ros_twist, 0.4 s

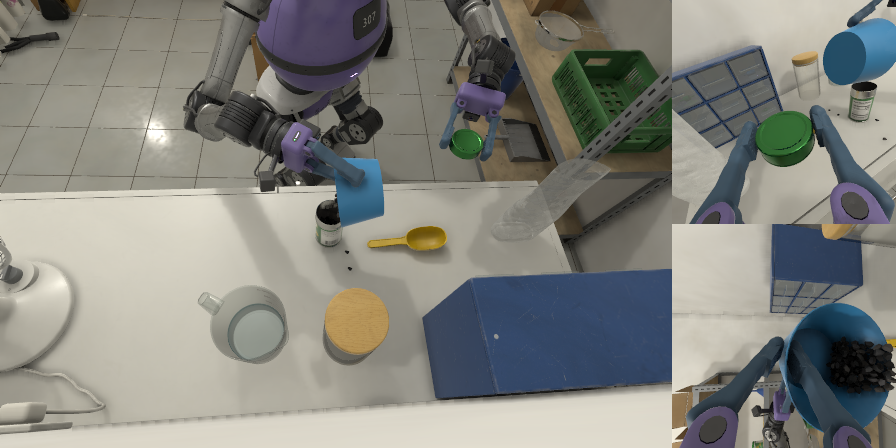R 519 -497 251, 96 26 -13, -17 15 -97, 3. L 609 -262 200, 37 -91 -21, -93 -38 0, 63. Camera 696 -781 742, -26 37 -89, 75 66 5

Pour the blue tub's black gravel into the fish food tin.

right_twist: {linear: {x: -0.060, y: 0.056, z: 0.002}, angular: {x: -0.52, y: -0.58, z: -0.09}}
right_gripper: {position: 0.000}
left_twist: {linear: {x: 0.001, y: 0.000, z: 0.000}, angular: {x: 0.00, y: 0.00, z: 0.00}}
left_gripper: {position: 0.054}
